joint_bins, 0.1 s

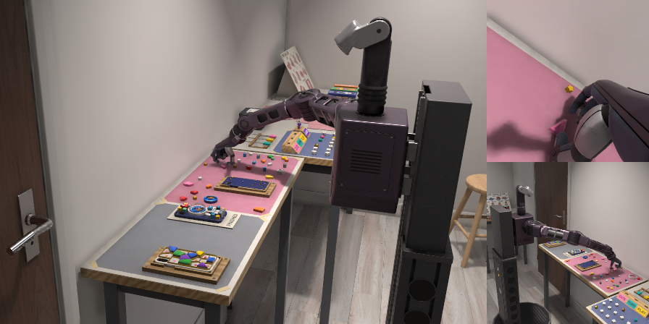R joints 88 60 -119 51 110 -28 0, 569 -512 832, -1 0 -100, 97 -23 -1, 18, tips 14 18 91, 14 60 92, 6 36 62, -8 34 55, -18 33 50. Torso joints 623. Base. Camera 28 1210 1500, 24 -91 -34, -96 -27 3

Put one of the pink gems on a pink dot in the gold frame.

125 127 129 126 129 129 127 58 128 128 128 128 128 128 128 128 128 128 128 128 128 128 128 128 128 128 128
